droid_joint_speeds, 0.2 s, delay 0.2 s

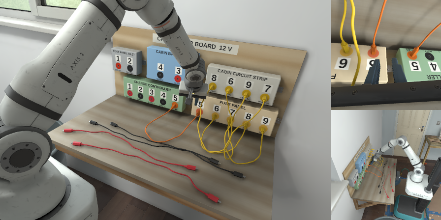R joints 13 38 99 52 24 -80, 717 -80 132, 51 21 -83, -38 93 0, 24. Torso joints 543. Camera -70 -435 547, 75 47 -48, 55 -83 6

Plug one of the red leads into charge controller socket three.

[-0.01, -0.40, 0.34, -0.12, 0.28, -0.24, 0.79, 0.000]
